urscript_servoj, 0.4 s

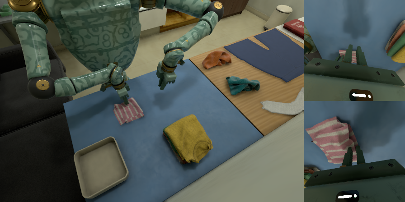R joints 66 12 -112 111 64 -90 45, 290 15 17, 21 12 -97, -97 -7 -22, 13. L joints 78 61 -95 128 99 -83 2, 347 207 142, 0 -18 -98, 100 0 0, 13. Torso joints 381. Base. Camera 795 -32 746, -52 22 -83, 36 93 2
servoj([1.1498, 0.2021, -1.9612, 1.9396, 1.1243, -1.5658, 0.7844]) # right
rq_move(225) # right
servoj([1.3619, 1.0572, -1.6554, 2.2292, 1.7306, -1.4477, 0.0312]) # left
rq_move(224) # left
set_torso([0.381])
set_base([0.000, 0.000, 0.0000])

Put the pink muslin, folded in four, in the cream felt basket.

servoj([1.1537, 0.2134, -1.9562, 1.9599, 1.1215, -1.5628, 0.7879]) # right
servoj([1.3517, 1.0304, -1.6580, 2.2362, 1.7119, -1.4537, -0.0216]) # left
